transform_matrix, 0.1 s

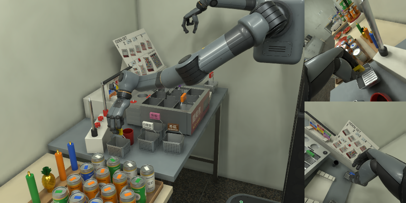R 544 -388 415, 0 -1 -100, 100 0 0, 27, tips 17 25 124, 25 68 124, 6 68 125, -13 40 66. L 639 346 126, 0 0 -100, -2 -100 0, 10, tips 17 -31 124, 24 -57 125, 6 -58 125, -13 -40 67. Base. Camera 3 1278 741, 40 -82 -40, -91 -42 -5
right matrix: -0.001 1.000 -0.003 0.544 1.000 0.001 -0.008 -0.388 -0.008 -0.003 -1.000 0.415; gripper: 0.027; thumb: 0.017 0.025 0.124; index: 0.025 0.068 0.124; middle: 0.006 0.068 0.125; ring: -0.013 0.040 0.066
left matrix: 1.000 -0.018 -0.002 0.639 -0.018 -1.000 -0.002 0.346 -0.002 0.002 -1.000 0.126; gripper: 0.010; thumb: 0.017 -0.031 0.124; index: 0.024 -0.057 0.125; middle: 0.006 -0.058 0.125; ring: -0.013 -0.040 0.067
base: 0.000 0.000 0.000

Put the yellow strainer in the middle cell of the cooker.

right matrix: -0.001 1.000 -0.004 0.544 1.000 0.001 -0.008 -0.388 -0.008 -0.004 -1.000 0.414; middle: 0.006 0.069 0.125; ring: -0.013 0.040 0.067
left matrix: 1.000 -0.018 -0.003 0.639 -0.018 -1.000 -0.002 0.346 -0.003 0.002 -1.000 0.125; gripper: 0.000; thumb: 0.018 -0.043 0.121; index: 0.024 -0.051 0.123; middle: 0.006 -0.055 0.123; ring: -0.013 -0.040 0.065
